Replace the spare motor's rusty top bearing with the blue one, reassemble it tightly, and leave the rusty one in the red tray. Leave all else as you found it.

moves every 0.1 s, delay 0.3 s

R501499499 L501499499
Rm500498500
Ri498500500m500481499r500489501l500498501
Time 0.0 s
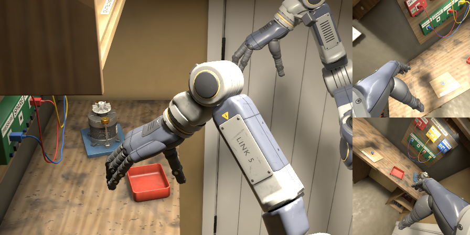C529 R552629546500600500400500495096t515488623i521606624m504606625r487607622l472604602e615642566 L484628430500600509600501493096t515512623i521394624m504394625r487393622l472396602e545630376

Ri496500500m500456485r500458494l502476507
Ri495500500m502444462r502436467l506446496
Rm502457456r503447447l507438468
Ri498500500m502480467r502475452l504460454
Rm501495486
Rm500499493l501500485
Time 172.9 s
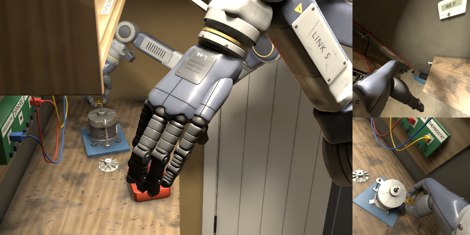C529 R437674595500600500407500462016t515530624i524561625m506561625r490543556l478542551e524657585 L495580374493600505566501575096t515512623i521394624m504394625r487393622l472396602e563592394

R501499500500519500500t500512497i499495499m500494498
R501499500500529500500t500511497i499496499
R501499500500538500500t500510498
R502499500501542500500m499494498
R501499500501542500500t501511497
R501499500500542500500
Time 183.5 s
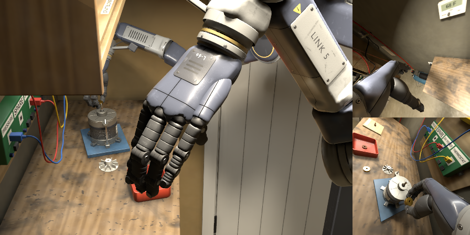C529 R437674595501600500439501421019t515528624i524561625m507561626r490540566l478539559e519648591 L495581374493600506566501575096t515512623i521394624m504394625r487393622l472396602e563592394

R501499499500554500500r500500497l500500498
R501499499500555500500l500500498
R501499499500555500500r500500497l500501498
R501499499500552500500t501511497i499495498m500494498l500500499e487501485
R500498499501543500500t501504499i500498499m500498499r500500501
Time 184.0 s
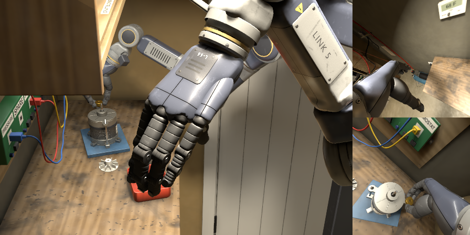C529 R437674595500600500400500498016t515530624i524561625m506561625r490540562l479540556e528661584 L495580374493600505566501575096t515512623i521394624m504394625r487393622l472396602e563592394

R501498499501531500500t500499500i500501500m500501500l500500501
R501499499500517500500t501498500i500503500m500502500l500500501
R501499500500506499500t501497500i500504500m500503500
R501499500t501496500i500505500m500504500
Rt500496500i500506500m500506499r500500502l500500502
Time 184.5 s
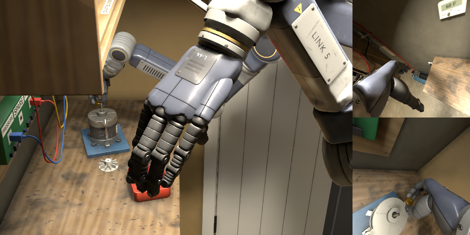C529 R437674595499600500433499574018t514529624i525561625m506562626r490540561l478540554e523663576 L495580374493600505566501575096t515512623i521394624m504394625r487393622l472396602e563592394

Rt500499500l501499503
Ri499502500r500500503
R501499500500494500500l501499502
R501499500500483500500r500500502l500500502
R502500500500469500500r500500502
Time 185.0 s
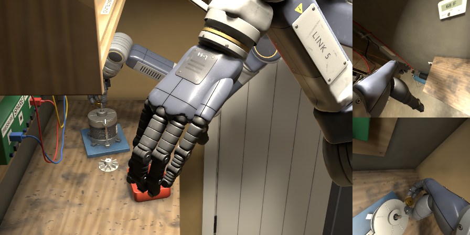C529 R437674595500600500437500577030t515524624i524569625m506569625r490540563l479539557e522662576 L495580374493600506566501575096t515512623i521394624m504394625r487393622l472396602e563592394

R502500499499456500500e514501515
R502499500499449500500
R501499501500446500500m500499500
R500499500500445500500
R501499499499445500500
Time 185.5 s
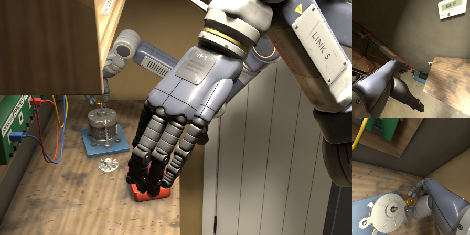C529 R437674595501600500406501534029t515525624i523569625m506569625r490540566l479539560e528663581 L495581374493600506566501575096t515512623i521394624m504394625r487393622l472396602e563592394

R501499500499446500500t500505500i500495500m500496500
R501498500499446501500
R502498499499452501500t500505500i500495500m500496500
R502498499499462501500t500499500i500495500m500496500
R501498499500482500500t500499500i500495500m500496501
